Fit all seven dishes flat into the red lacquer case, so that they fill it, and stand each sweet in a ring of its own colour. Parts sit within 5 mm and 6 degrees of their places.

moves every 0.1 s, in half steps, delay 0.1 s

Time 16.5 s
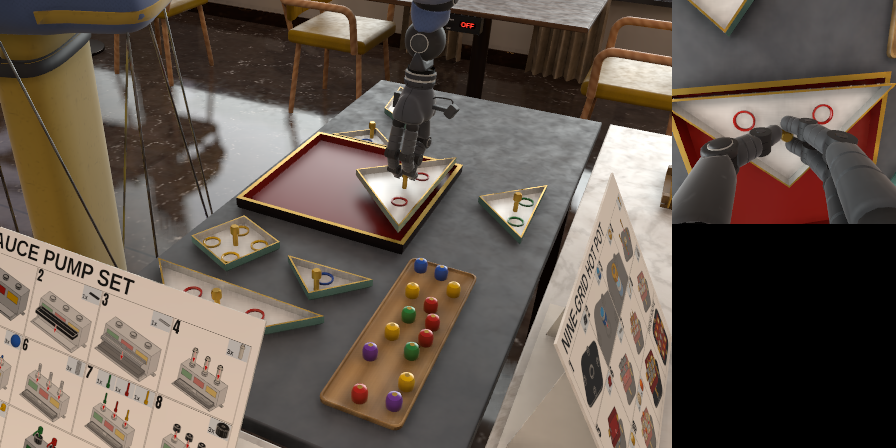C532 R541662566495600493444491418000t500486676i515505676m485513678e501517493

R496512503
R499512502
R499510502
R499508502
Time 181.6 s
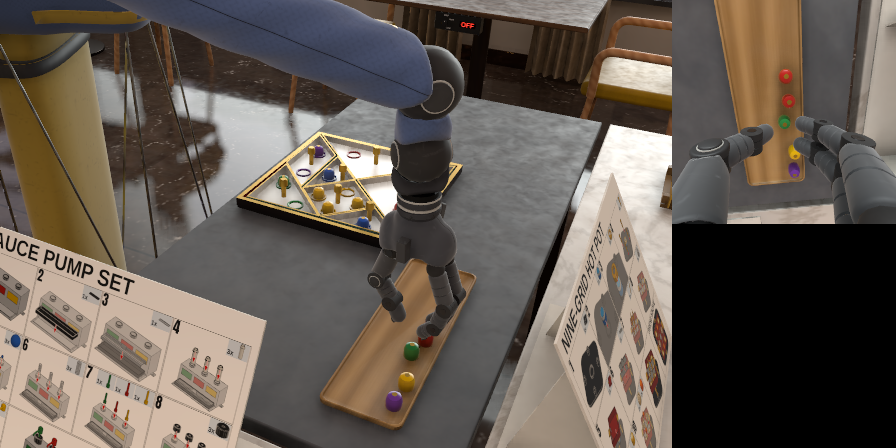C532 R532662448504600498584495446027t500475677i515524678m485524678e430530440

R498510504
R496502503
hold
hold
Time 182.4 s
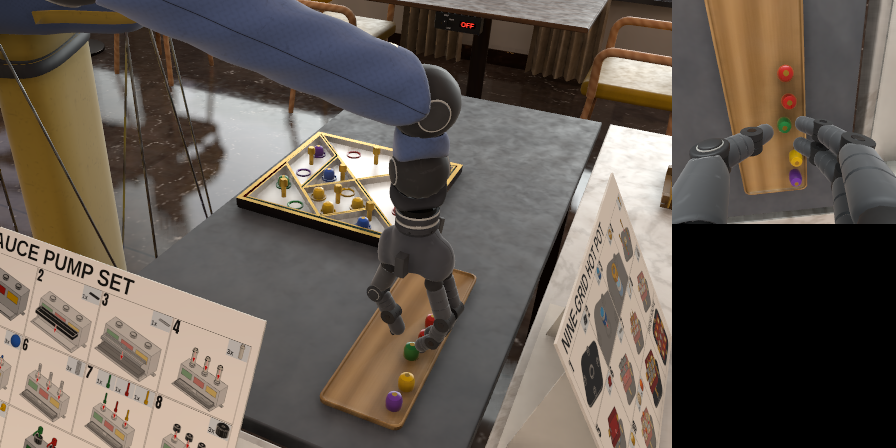C532 R532667448504600497584495446027t500475677i515524678m485524678e431532440

R497526501t500505500i500495500m500495500
R497522501t500506500
R499516502t500506500i500495500m500495500e513506506
R498506504t500506500i500494500m500494500
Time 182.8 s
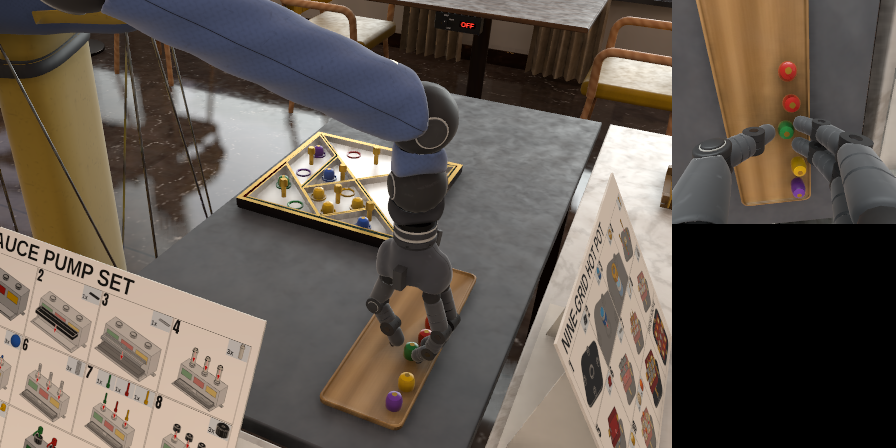C532 R532673448504600497584495446020t500478677i515521678m485521678e433534441

R498500504t500506500i500495500m500494500
Rt500502499i500499499m500499499
Rt500505497i500497498m500497498
Rt500508496i500495497m500495497
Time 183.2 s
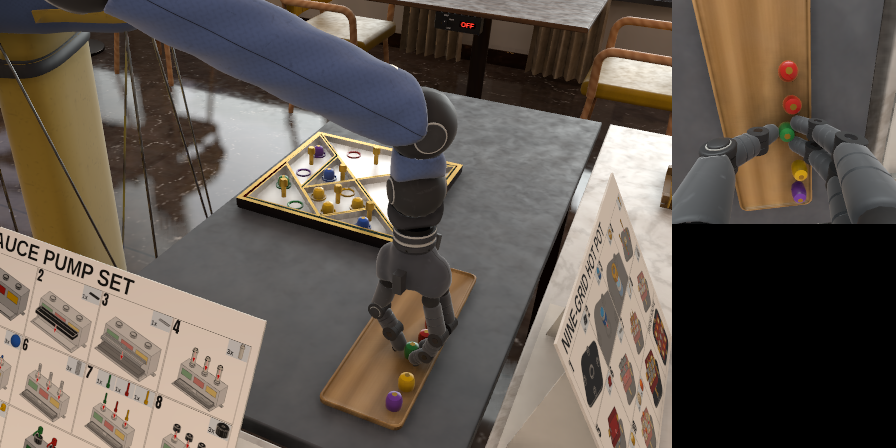C532 R532674448504600497584495446014t500482678i515518679m485518679e433534441

Ri500494498m500494498
Ri500494498
hold
hold
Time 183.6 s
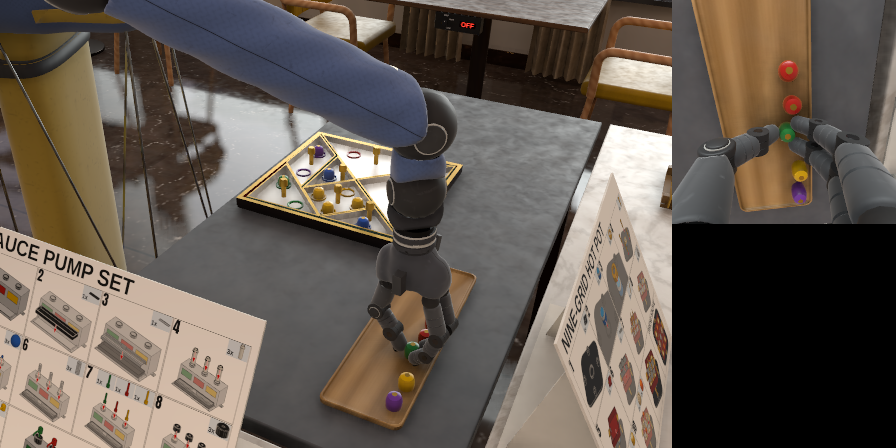C532 R532674448504600497584495446012t500483676i515518678m485517678e433534441

R499488502
R499478502
R499456502
R495436506
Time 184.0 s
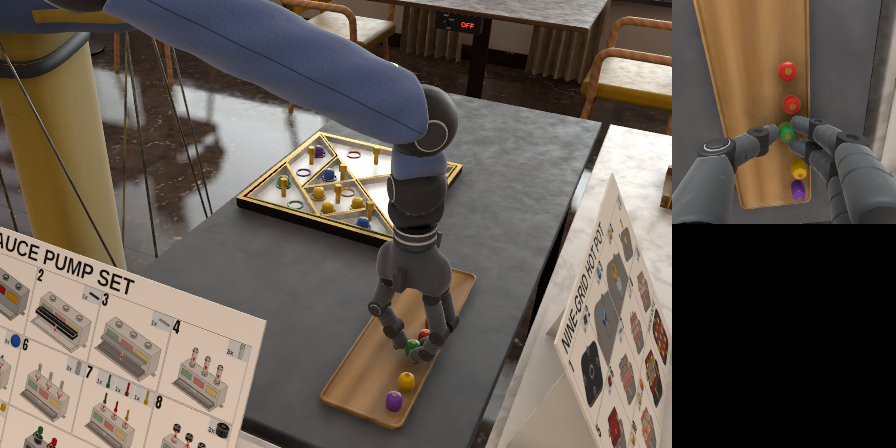C532 R532673448505600497584495446012t500483676i515518678m485517678e433533441

R485422531496494498500
R470426561495486497500
R454448593496482496500e468482489
R445476611496480496500e473488491
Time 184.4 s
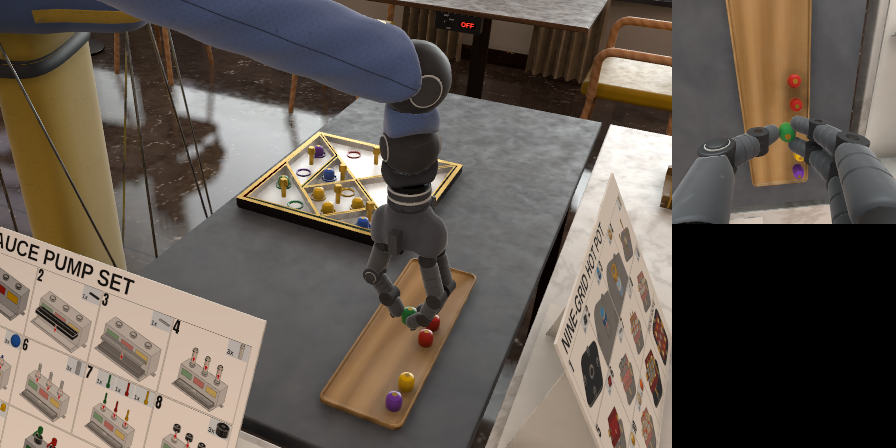C532 R529659454506600495586492450012t500483676i515518678m485517678e426529438

R440496622496478496500
R442500623496478494500
R443500621496480494500
R440498622496480494500
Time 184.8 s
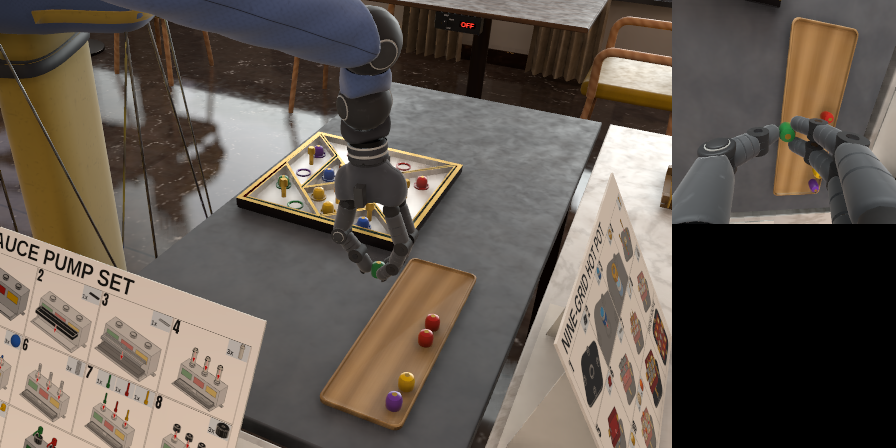C532 R518656477512599492592486464012t500483676i515518678m485517678e421528437

R441498620496478494500e504506500
R440498622497478492500e513510506
R443498621497478492500e522510506
R440500622496478494500
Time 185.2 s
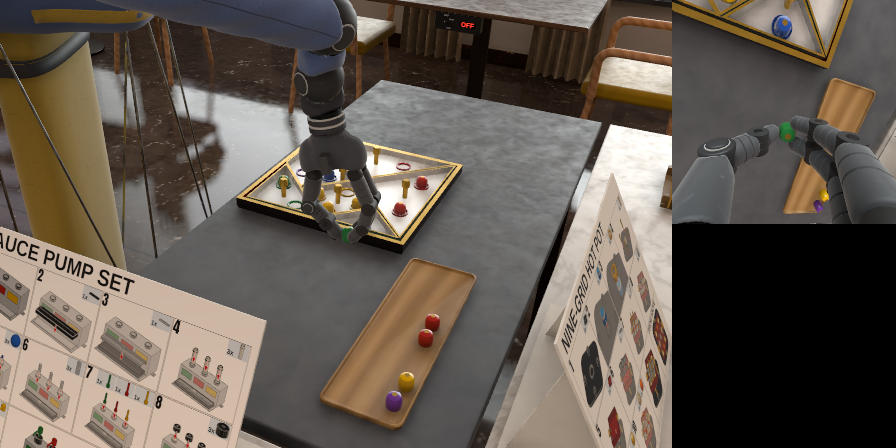C532 R506656502519598491596480479012t500483676i515518678m485517678e422529437

R441498620497480492500
R441498620499480493500
R441498620499478493500e560530527
R441500620499480493500e576534535
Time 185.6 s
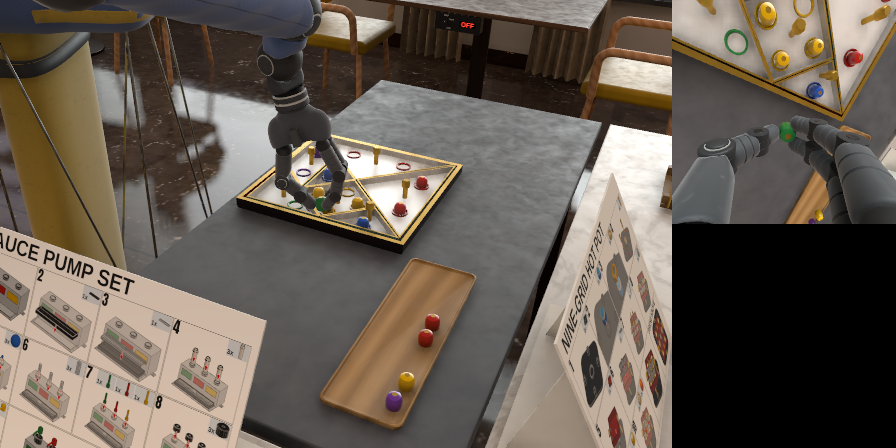C532 R494656528526596492596473495012t500483676i515518678m485517678e432534441

R446506614499482493500e585538544
R451514600498486495500e587546550
R467528566499492497500
R481540533
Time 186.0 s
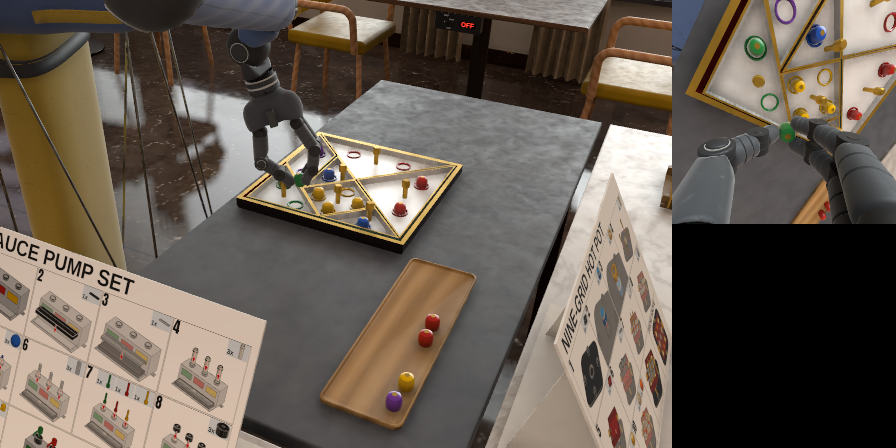C532 R483658551532595495595468508012t500483676i515518678m485517678e452543451

R493532510
R496516503
R496506503
hold
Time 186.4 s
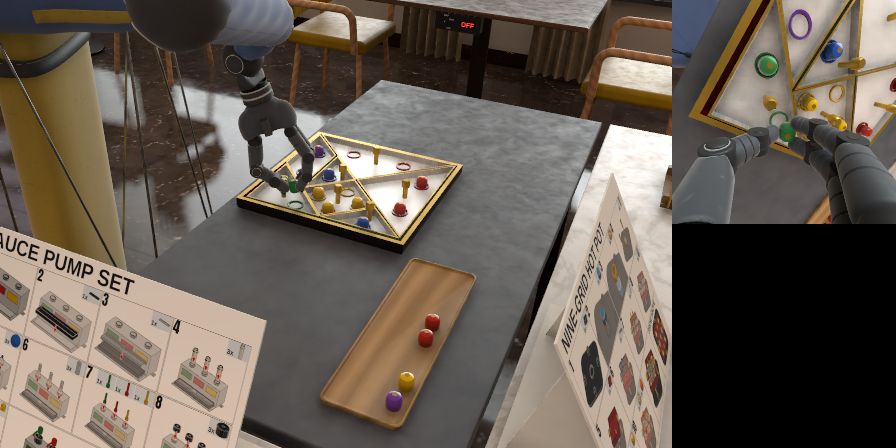C532 R481665555532595495594468509012t500483676i515518678m485517678e455549454

hold
hold
R499498502
hold
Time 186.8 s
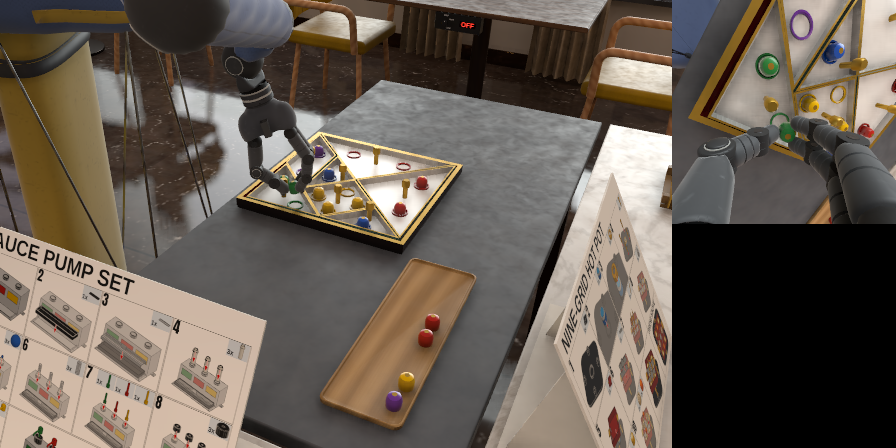C532 R481665555532595495594468509012t500483676i515518678m485517678e455549454

hold
R497502501
R496508500
R496516500
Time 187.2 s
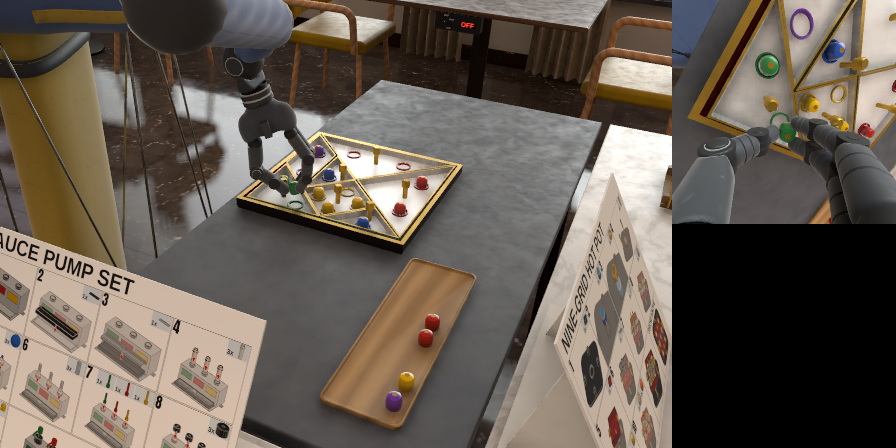C532 R481666554532595495594468509012t500483676i515518678m485517678e454550454

R497520501
R497518501
R498514504
R497510505
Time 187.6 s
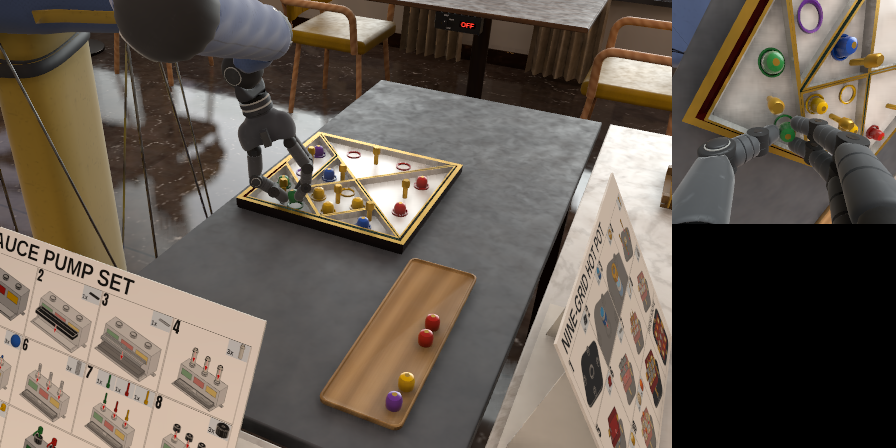C532 R481670554532595495594468509012t500483676i515518678m485517678e452552453

R497506505t500505499i500495499m500496499
Rt500502500i500498500m500499500
Rt500498500i500501500m500501500
Rt500497500i500502499m500502500
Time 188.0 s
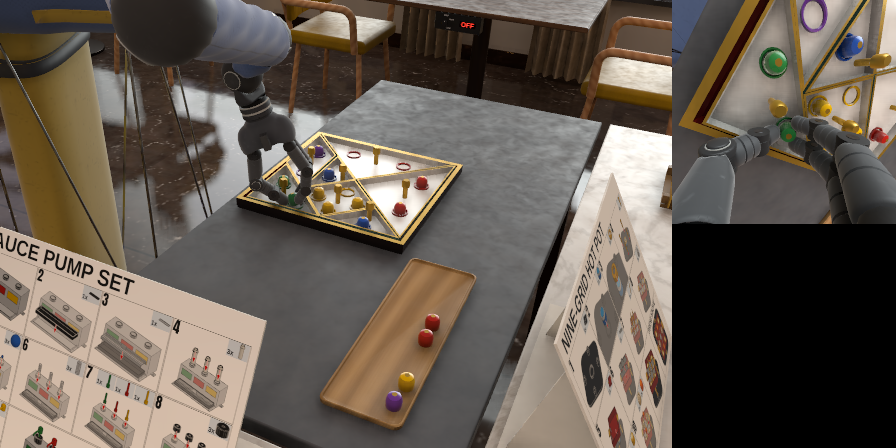C532 R480672554532595495594468509012t500484676i515518678m485517678e451553453

Rt500495500i500503499m500503499
Rm500503500
Rt500495501
Rt500495501i500499500m500501500
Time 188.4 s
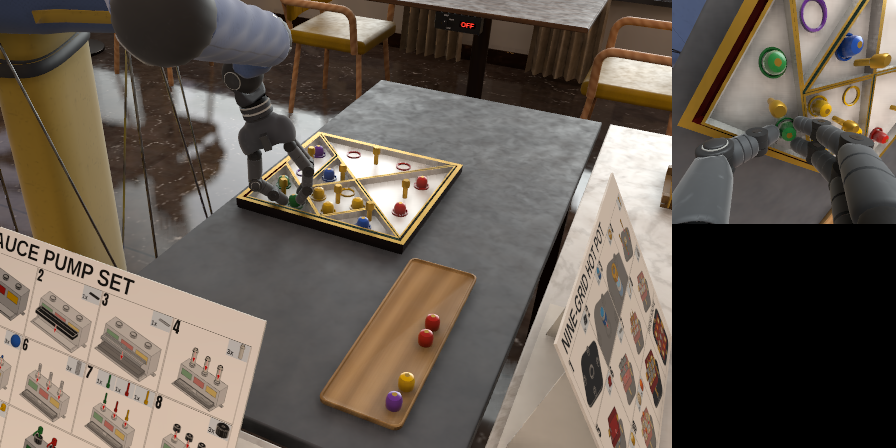C532 R481672554532595495594468509016t500482675i515521678m485520678e451553453

Rt500494502i500499500
Rt500494502
Rt500493502
hold
Rt500493502
Rt500493503
R496492503t500493503
R496484503t500492503
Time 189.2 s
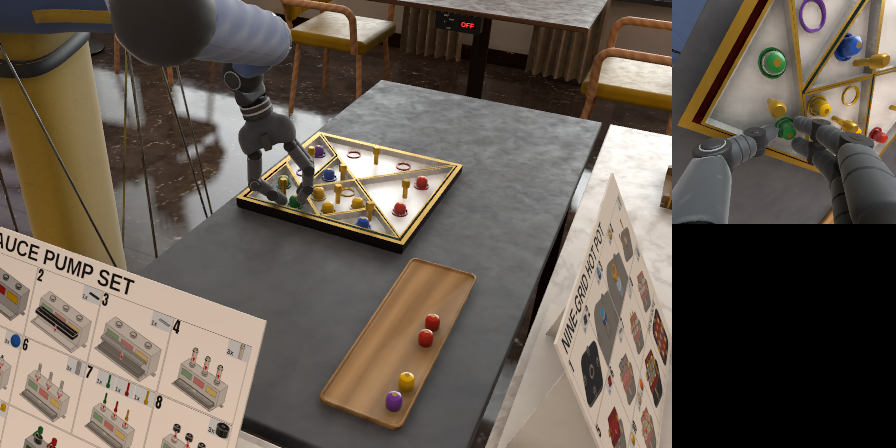C532 R481672554532595495594468509019t500480675i515521678m485521678e451553453

R497470501
R500454500t500500499e504470496
R512438484499502502500t500503498i500501500e495450484
R527434462498504504500t500504498m500501500
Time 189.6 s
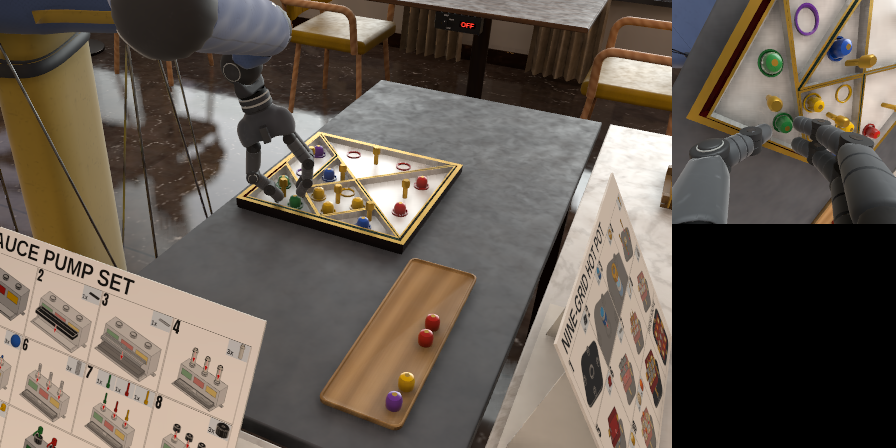C532 R480666554532595496594468509026t500473678i515521678m485521678e452550453

R546452434499510506500
R561478412501514507500t500499500i500503500m500503500
R569492400503516508500
R569496400503516508500e434464467
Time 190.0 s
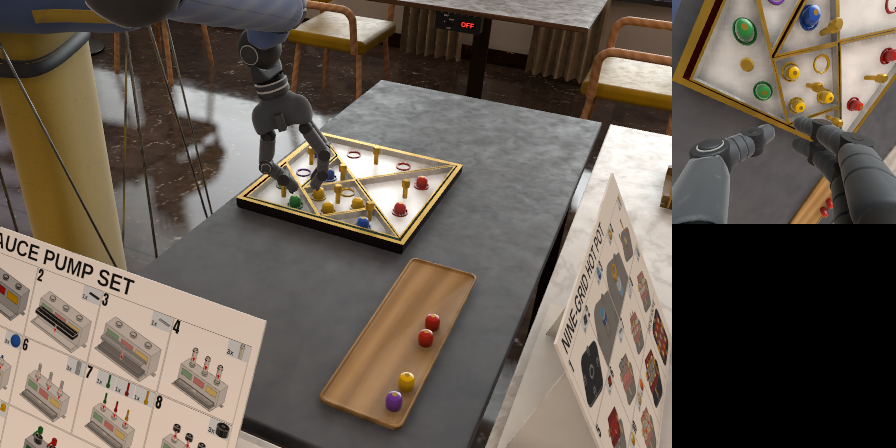C532 R490657541528596494596472503024t500476676i515522678m485522678e442539446

R571496401502516510500e453470477
R570496403503516508500e462478486
R569496400503518508500e468480484
R567496399503518508500e480484490
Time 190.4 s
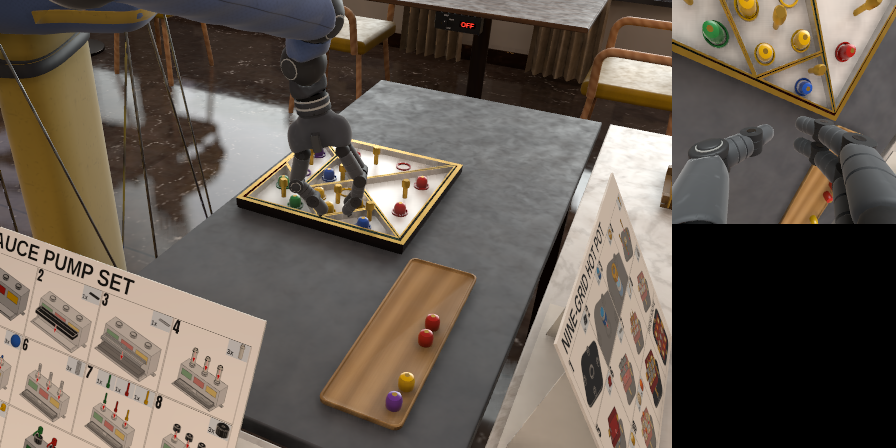C532 R505657519521598493597479491027t500475676i515524678m485524678e432533441

R567496399503516508500e491488496
R566496401503516508500
R566496401503518508500
R569496400504518506500
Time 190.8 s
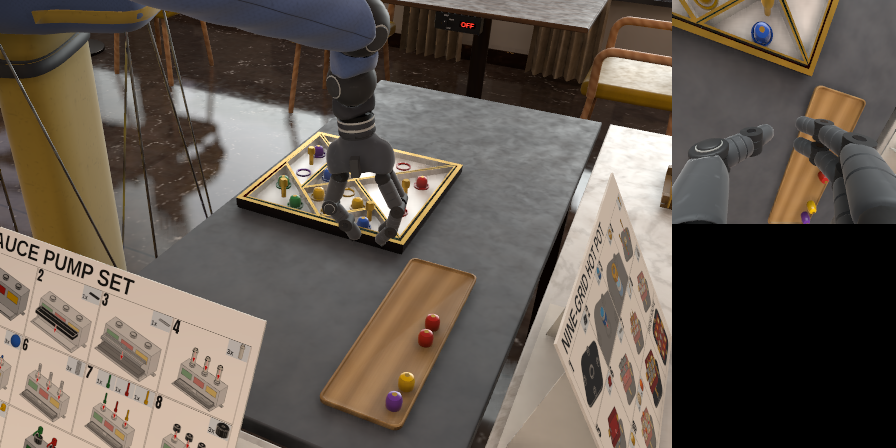C532 R519657497513599494597486478027t500475676i515524678m485524678e430530440

R569496400504516506500
R566498401504516506500e534498512
R563506408502514505500
R554516422501510503500
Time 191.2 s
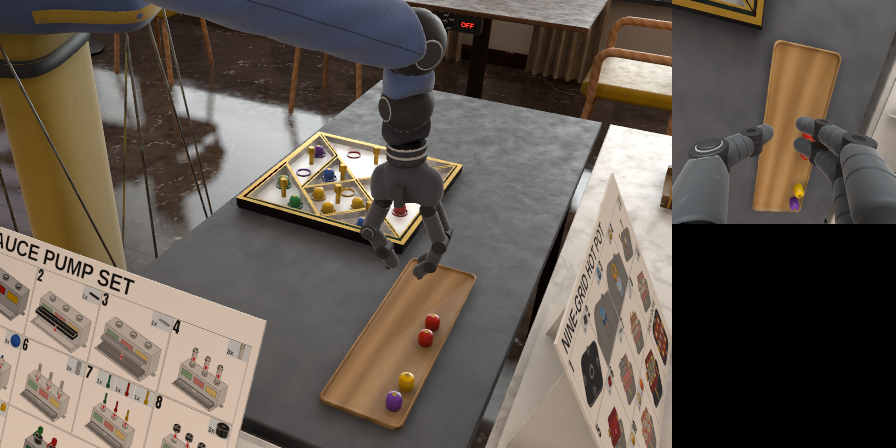C532 R533658476507600497594493466027t500475676i515524678m485524678e435529442

R530534452499506502500
R512540481
R501532498
R496516503
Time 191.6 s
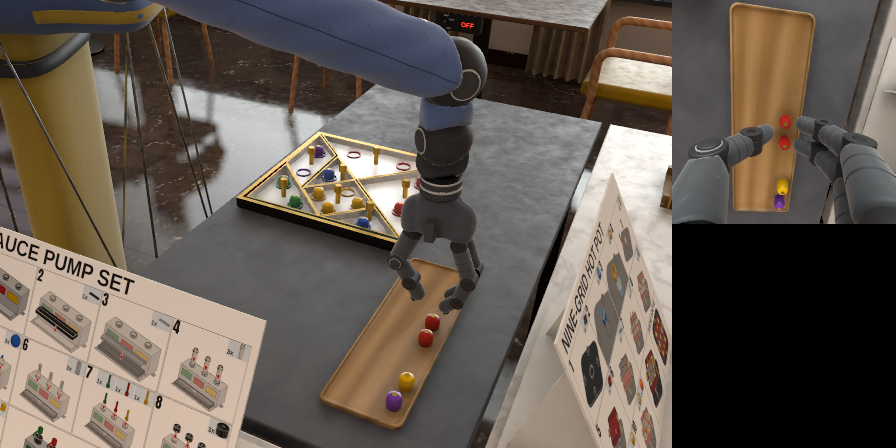C532 R542664464504600498592496461027t500475676i515524678m485524678e442532444

R498504504
R498500504
hold
hold
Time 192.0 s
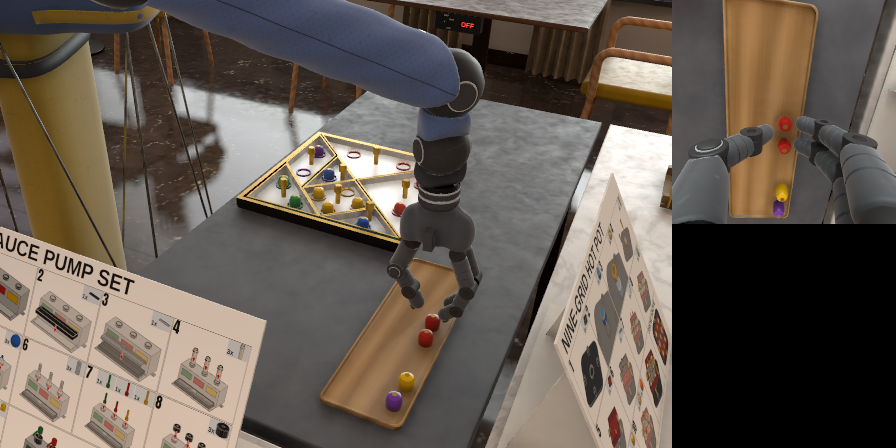C532 R542667464505600498592495461027t500475676i515524678m485524678e442533445

hold
R498504504
R498512504
R498520504
R499524502t500504500i500497500m500496500
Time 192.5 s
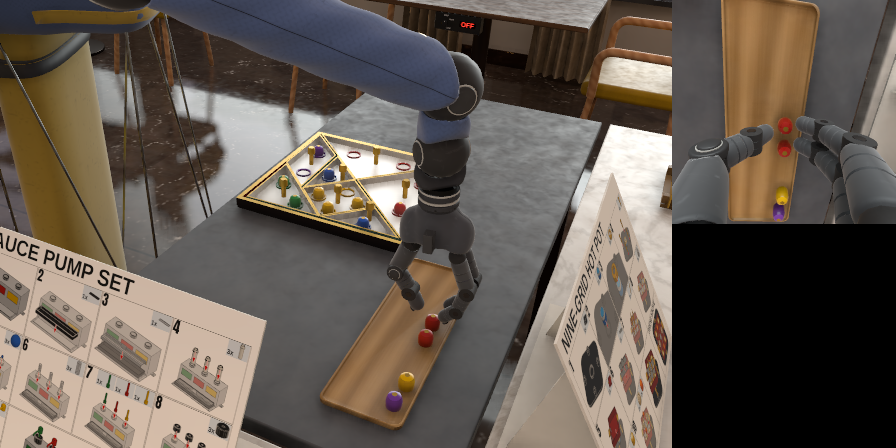C532 R542668465505600498592495461027t500475676i515524678m485524678e443534445

R499524502i500496500
R499516502t500504500m500496500e514504507
R496506503t500504500i500496500m500496500e509502504
R499498502t500504500i500496500m500496500
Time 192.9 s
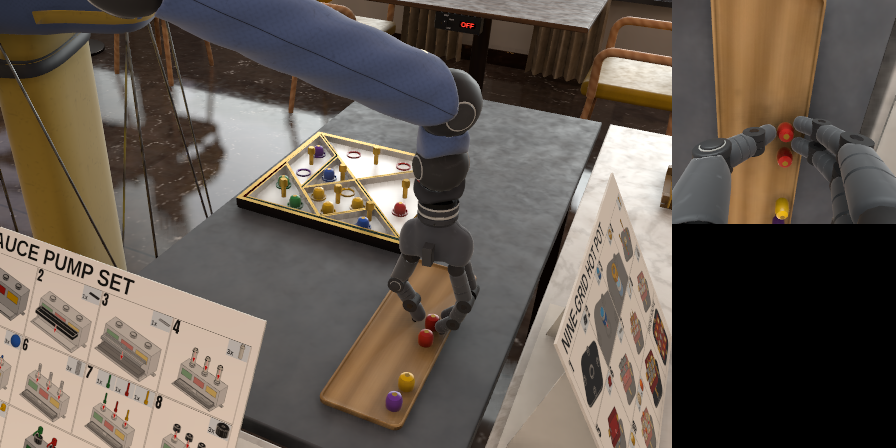C532 R542674465504600498592495461020t500479676i515521678m485521678e444536446

R496498503t500504500i500496500m500496500
Rt500499500i500496500m500495500
Rt500501500i500499500m500499500
Rt500504498i500498499m500498499
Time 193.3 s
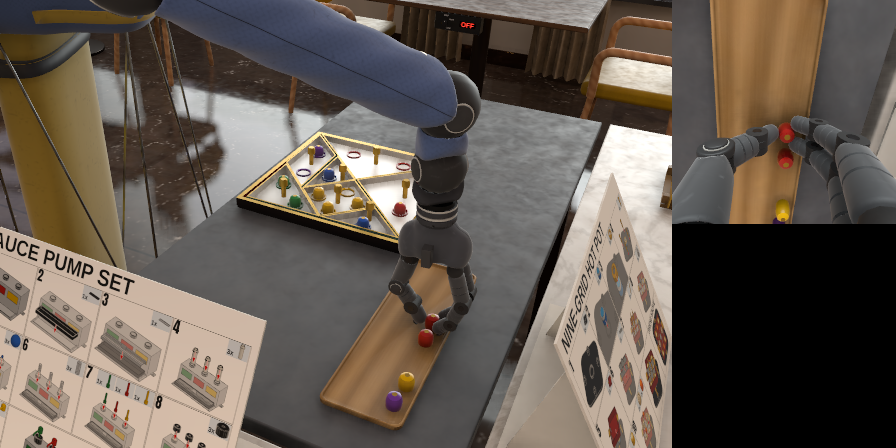C532 R542674465505600497592495461014t500481677i515518678m485517678e444536446

Rt500508497i500497498m500497498
Rt500508497i500496498m500495498
R499496502
R499490502
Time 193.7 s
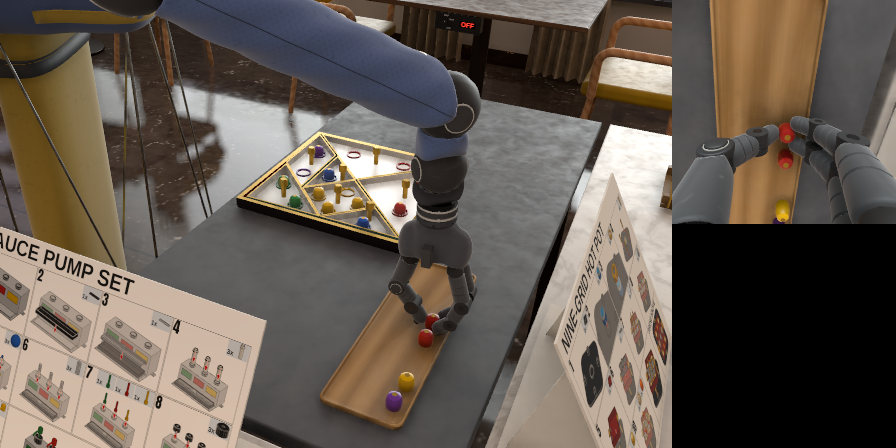C532 R542674465505600497592495461012t500482676i515517677m485517678e444536446

R499478502
R499456502
R498434508
R498424532500496500500
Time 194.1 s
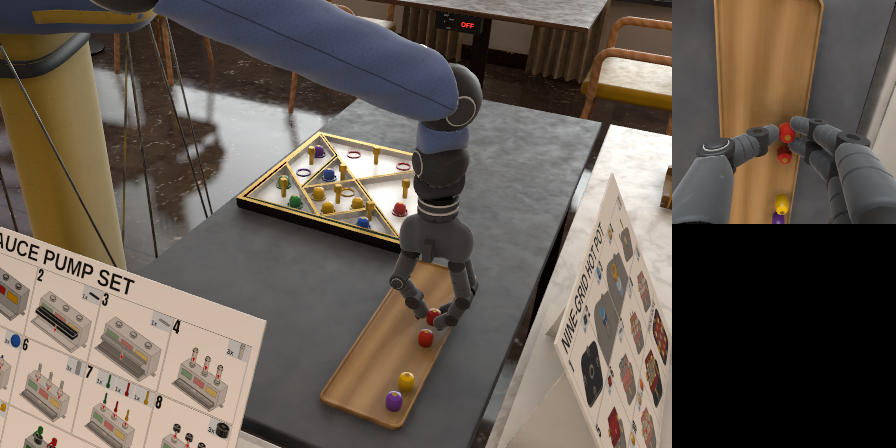C532 R542670465505600498592494461012t500483676i515517677m485517678e443534445

R497426565500490500500e504478500
R500450596499486502500e524486510
R501478616501486503500e542496519
R499496629501486503500
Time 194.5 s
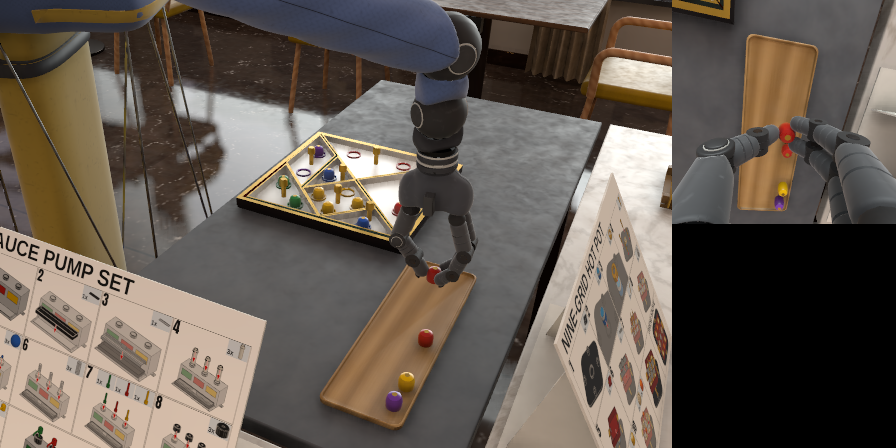C532 R542657476506600498594494467012t500483676i515517677m485517678e443529445

R499496629500484500500
R497496628500484500500
R495498627502484501500e556508532
R498498626502484501500
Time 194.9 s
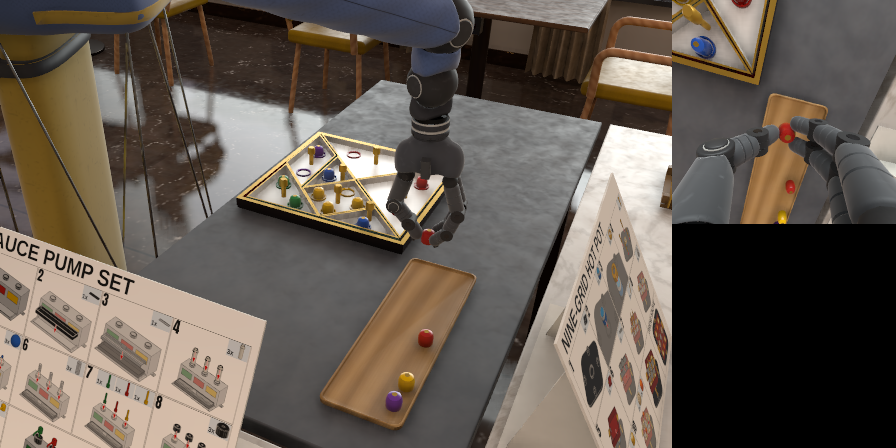C532 R542656503506600498597494477012t500483676i515517677m485517678e453531450

R500496627502484501500
R497498628500486500500
R498498626500486500500e566512548
R497498628502484501500e569508554
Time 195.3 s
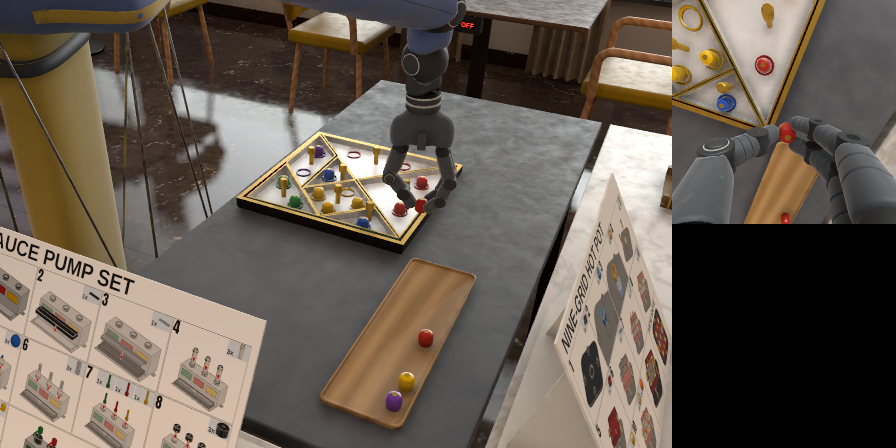C532 R542656529506600499599494488012t500483676i515517677m485517678e466534458

R498496626502484501500
R495496627500484500500
R497498623500486500500e567516567
R499498624502486501500e568514574
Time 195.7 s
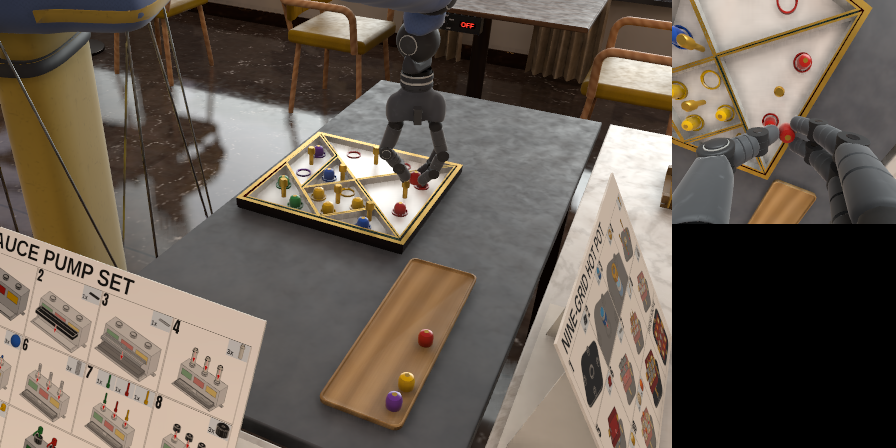C532 R542657555505600500600495500012t500483676i515517677m485517678e481536471

R498496626502484501500e567512577
R498498626500484500500e571498586
R498500622500486500500e571484591
R498512604500490500500e559494585
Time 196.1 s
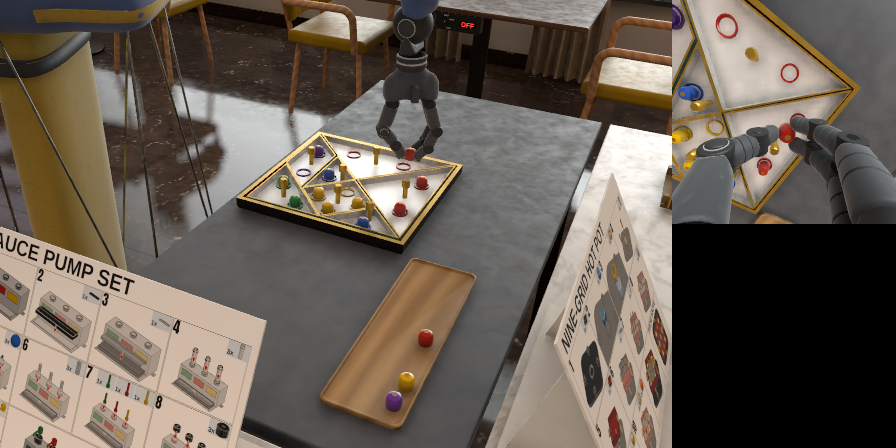C532 R542657582505600500599495511012t500483676i515517677m485517678e497537489

R499522584500494500500e541512567
R497534547e519526538
R497534516
R497522501m500494498
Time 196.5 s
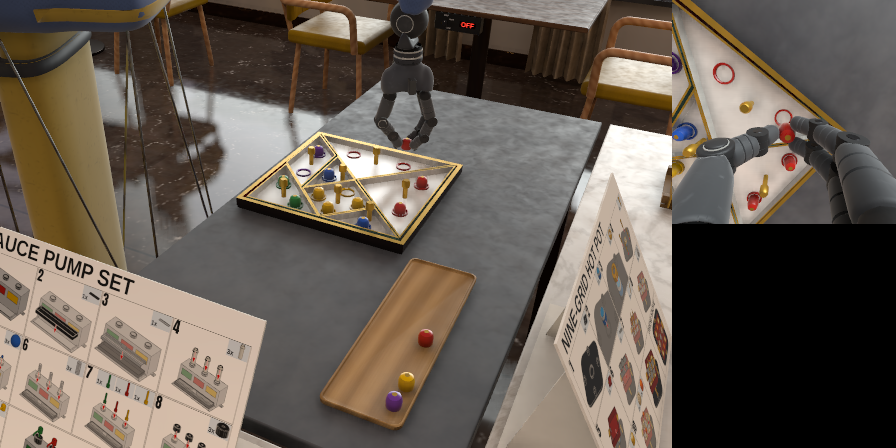C532 R542662599505600500599496516012t500483676i515517677m485517678e506538503

R497508501
R499502502501500498500
hold
hold
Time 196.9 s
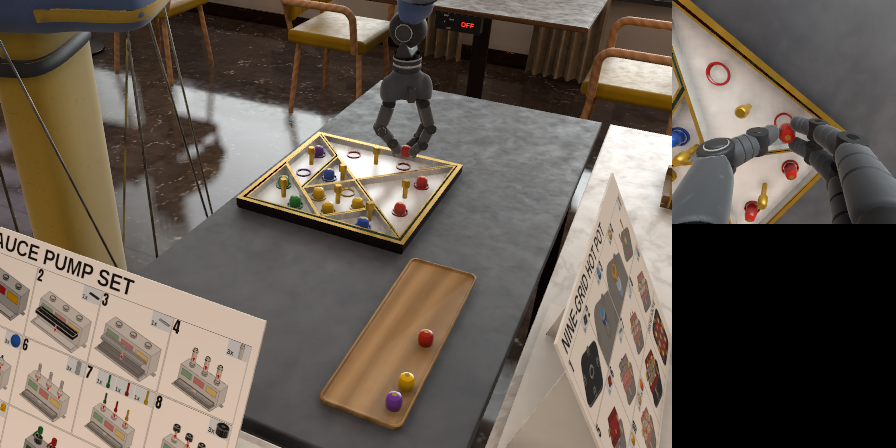C532 R542665599505600501599495516012t500483676i515517677m485517678e506540504

R497498501
hold
hold
hold
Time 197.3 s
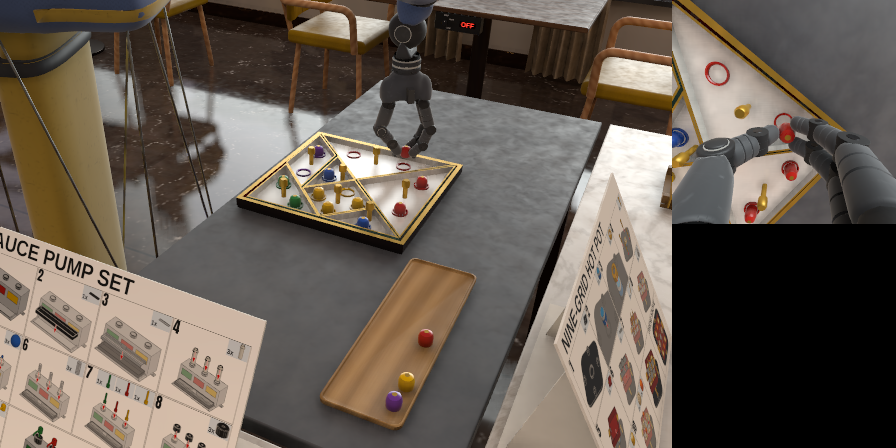C532 R542665599505600501599495516012t500483676i515517677m485517678e506541503

hold
R496504503
R495510502
R495518502
R497520501
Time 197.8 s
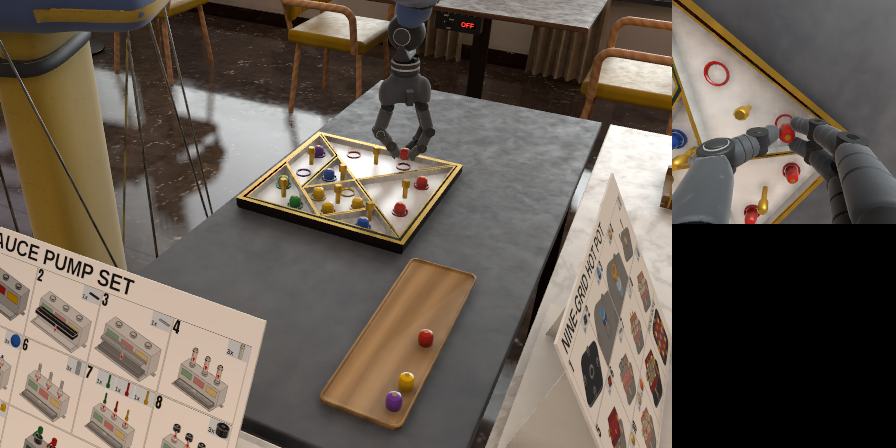C532 R541667599505600501599495516012t500483676i515517677m485517678e506542504

R499520502
R499516502
R496512503
R496506503t500504499i500497499m500495498
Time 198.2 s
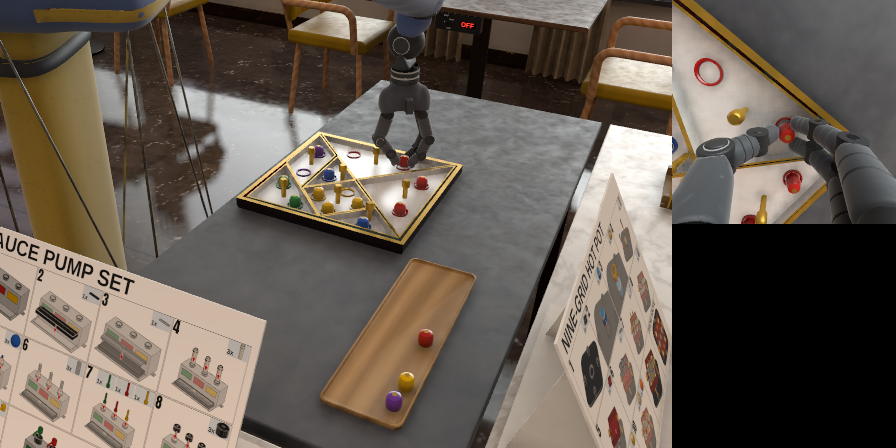C532 R541672599505600501599495516012t500483676i515517677m485517678e505545504

Rt500501500i500499500m500498500
Rt500499500i500501500m500501500
Rt500498500i500502500m500503500
Rt500498500i500503500m500504500
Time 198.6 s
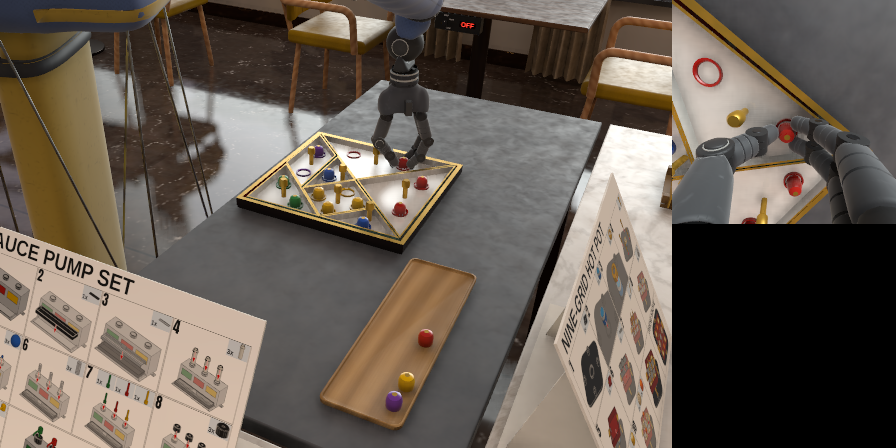C532 R541672599505600501599495516014t500481676i515518677m485518678e505545504

hold
hold
Rt500498500
Ri500501500m500501500
Rt500498500
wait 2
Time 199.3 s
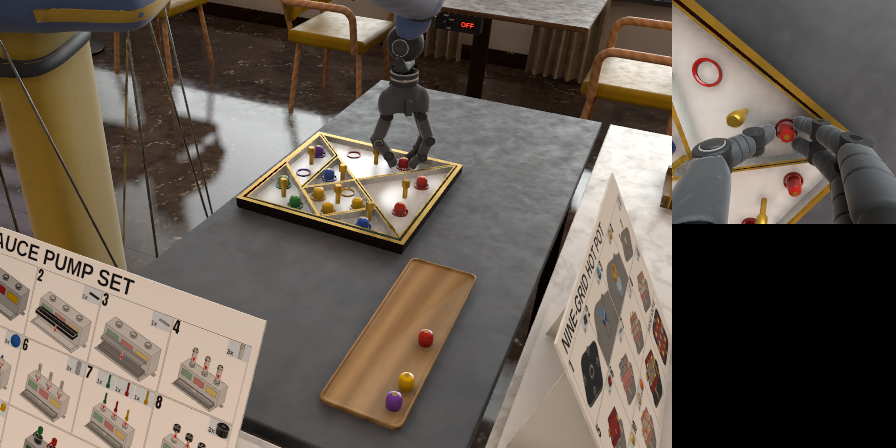C532 R541672599505600501599495516022t500477677i515521678m485522678e505545504

R499490502
R499482502
R499468502e502482496
R496454498e502470492
R497440479500498500500
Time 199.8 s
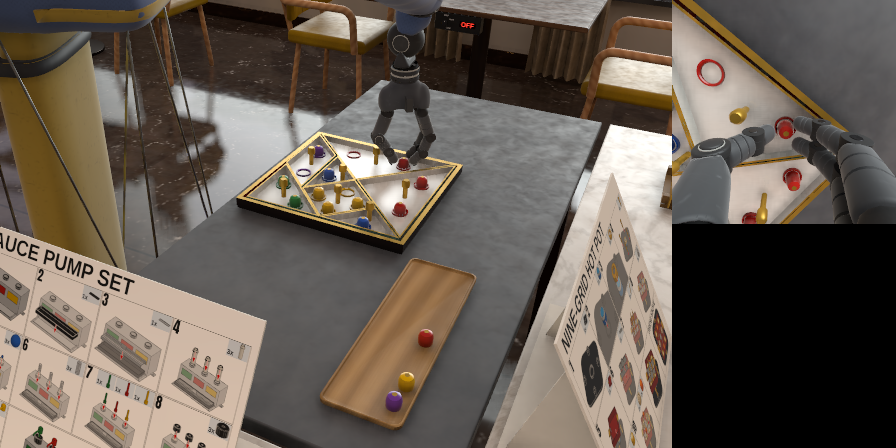C532 R541669599505600501599495516022t500477677i515521678m485522678e505543504

R499434453500494500500
R497454416499484502500
R496478391499476502500t500497500i500503500m500502500e444472414
R496494377499474502500e435476410
